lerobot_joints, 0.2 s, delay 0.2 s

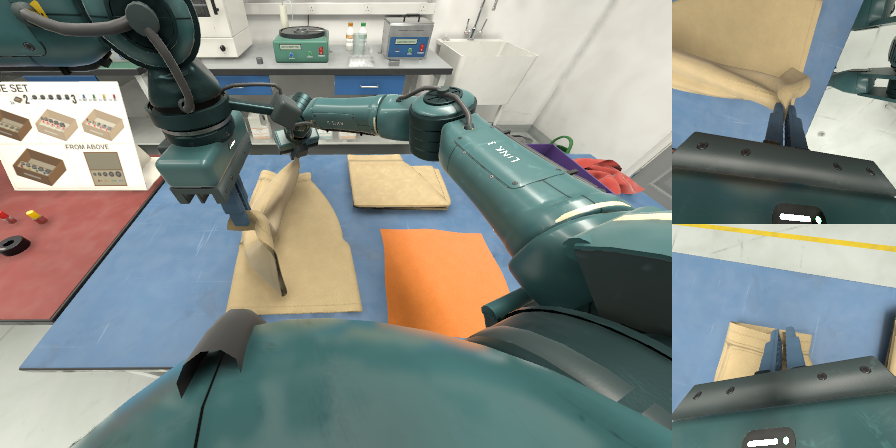R joints 90 16 -104 52 -104 51 -139, 725 -141 90, 57 2 -82, 6 -100 1, 8. L joints 118 19 -95 107 -63 86 -26, 354 13 243, 0 -1 -100, -93 37 0, 5. Torso joints 347. Base. Head -22 49. Camera 102 -29 472, 61 -24 -75, -37 -93 0
{"right_j1.pos": 89.8, "right_j2.pos": 16.1, "right_j3.pos": -104.0, "right_j4.pos": 51.5, "right_j5.pos": -104.2, "right_j6.pos": 51.0, "right_j7.pos": -138.9, "right_grip.pos": 7, "left_j1.pos": 118.3, "left_j2.pos": 19.3, "left_j3.pos": -95.5, "left_j4.pos": 107.4, "left_j5.pos": -63.4, "left_j6.pos": 85.9, "left_j7.pos": -25.5, "left_grip.pos": 4, "t1.pos": 346.7, "forward.pos": 0.0, "left.pos": 0.0, "turn_left.pos": 0.0, "pan.pos": -21.8, "tilt.pos": 48.8}

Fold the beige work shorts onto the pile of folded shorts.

{"right_j1.pos": 89.8, "right_j2.pos": 16.1, "right_j3.pos": -104.0, "right_j4.pos": 51.4, "right_j5.pos": -104.3, "right_j6.pos": 50.9, "right_j7.pos": -138.9, "right_grip.pos": 5, "left_j1.pos": 118.3, "left_j2.pos": 19.4, "left_j3.pos": -95.5, "left_j4.pos": 107.4, "left_j5.pos": -63.4, "left_j6.pos": 86.0, "left_j7.pos": -25.6, "left_grip.pos": 0, "t1.pos": 346.7, "forward.pos": 0.0, "left.pos": 0.0, "turn_left.pos": 0.0, "pan.pos": -21.8, "tilt.pos": 48.8}
